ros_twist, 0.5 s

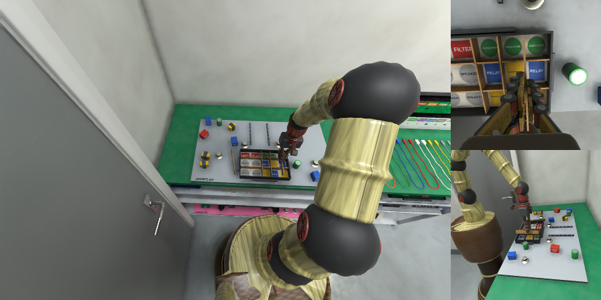R 453 -185 943, -4 1 -100, -21 -98 0, 2. Base. Camera 45 178 1736, 53 -9 -84, -16 -99 0

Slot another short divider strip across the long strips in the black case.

twist: {linear: {x: -0.001, y: 0.000, z: -0.007}, angular: {x: 0.00, y: 0.00, z: 0.00}}
gripper: {position: 0.000}
cmd_vel: {linear: {x: 0.000, y: 0.000}, angular: {z: 0.000}}
